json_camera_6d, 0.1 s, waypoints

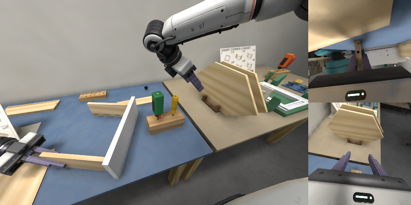R 175 -84 453, 66 38 65, 36 59 -72, 72. L -346 228 396, 91 36 19, 9 -64 76, 15. Base. Camera 469, 0 -77 -64
{"right": {"position": [0.175, -0.084, 0.453], "rotation": [0.656, -0.710, -0.255, 0.361, 0.592, -0.720], "gripper": 0.072}, "left": {"position": [-0.346, 0.228, 0.396], "rotation": [-0.398, 0.678, 0.618, 0.091, -0.641, 0.762], "gripper": 0.015}, "base": [0.000, 0.000, 0.000]}

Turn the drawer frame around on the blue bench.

{"right": {"position": [0.175, -0.083, 0.453], "rotation": [0.655, -0.710, -0.257, 0.362, 0.594, -0.719], "gripper": 0.072}, "left": {"position": [-0.348, 0.240, 0.406], "rotation": [-0.441, 0.649, 0.620, 0.100, -0.651, 0.753], "gripper": 0.000}, "base": [-0.001, 0.000, 0.000]}
